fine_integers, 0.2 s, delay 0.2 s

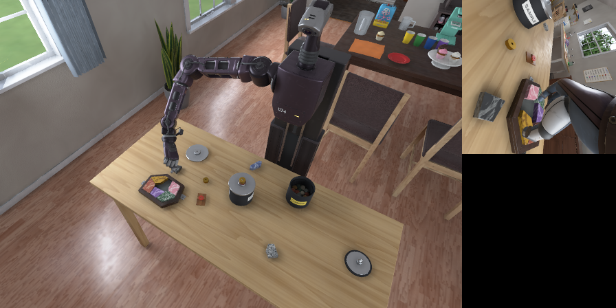R 438 -408 82, 43 -20 -88, 41 91 0, 37, tips 13 5 104, 13 73 106, 5 37 62, -8 34 56, -18 33 50. Base. Camera 934 211 1049, -56 -33 -76, -53 85 2
43842,-40827,8241,5589,25977,-1434,3711,1309,518,10435,1295,7275,10552,534,3702,6185,-839,3417,5578,-1767,3283,4972,0,0,0

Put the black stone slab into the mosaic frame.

39794,-41477,7395,873,26954,-205,3671,1308,524,10436,1298,7291,10552,535,3703,6194,-847,3412,5497,-1733,3287,4971,-1,-6,0
